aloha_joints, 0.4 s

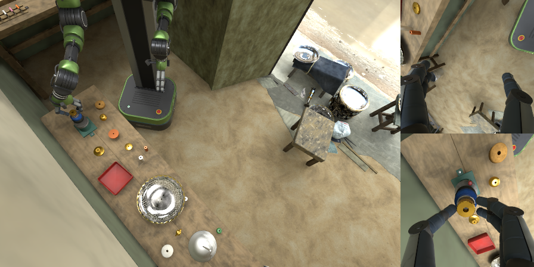R joints -15 20 74 -37 -81 -108, 612 -144 181, -1 1 -100, -57 82 1, 35, tips 0 -28 145, 12 24 146, -12 24 146. L joints 6 -26 120 0 -109 0, 329 246 157, 43 4 -90, -90 -9 -43, 126, tips 0 75 145, 12 -74 147, -12 -74 147. Torso joints 813. Base. Camera 1081 479 1226, -41 2 -91, -14 99 9
[0.103, -0.448, 2.097, 0.000, -1.899, -0.005, 1.00, 0.000, 0.075, 0.145, 0.012, -0.074, 0.147, -0.012, -0.074, 0.147, -0.263, 0.351, 1.300, -0.647, -1.416, -1.892, 0.28, 0.000, -0.028, 0.145, 0.012, 0.024, 0.146, -0.012, 0.024, 0.146, 0.813, 0.000, 0.000, 0.000]

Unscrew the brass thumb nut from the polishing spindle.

[0.103, -0.449, 2.098, 0.000, -1.898, -0.005, 1.00, 0.000, 0.075, 0.145, 0.012, -0.074, 0.147, -0.012, -0.074, 0.147, -0.248, 0.582, 0.935, -0.577, -1.921, -1.016, 0.23, 0.000, -0.025, 0.145, 0.012, 0.022, 0.147, -0.012, 0.021, 0.146, 0.813, 0.000, 0.000, 0.000]
